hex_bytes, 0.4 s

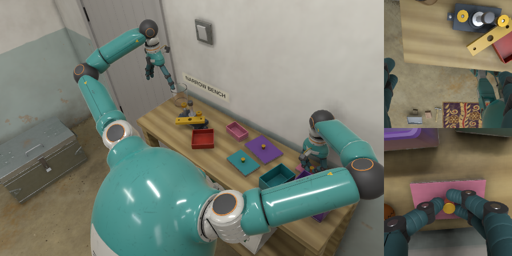R 335 895 710, 0 100 0, -65 0 76, 6, tips 0 -13 145, 12 6 146, -12 14 147. L -223 681 1080, 0 100 1, 73 1 -69, 126, tips 0 75 145, 12 -74 147, -12 -74 147. Base. Camera 1812, -8 67 74, 99 13 0

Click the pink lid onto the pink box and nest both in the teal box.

8939E65957E5805800FFF8008187F28007E87F18007D77F4800800800800800800000800800800800800800800800800800800800
